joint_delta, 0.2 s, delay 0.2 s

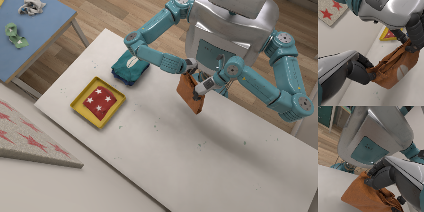R joints 87 24 -60 105 124 -102 -61, 331 -65 303, 0 0 -100, -88 48 0, 3, tips 19 39 124, 21 58 126, 4 57 125. L joints 101 34 -74 130 71 -85 62, 401 46 303, 0 -1 -100, -83 55 -1, 2, tips 15 -42 122, 22 -59 125, 4 -58 125. Torso joints 308. Base. Camera 806 113 1196, -27 -22 -94, -52 85 -5

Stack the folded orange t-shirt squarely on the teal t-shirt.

R499502501503501500500497t499521491i499484494m500494497 L501497500500500498502498t503484493i499513495m500506498 B468413546
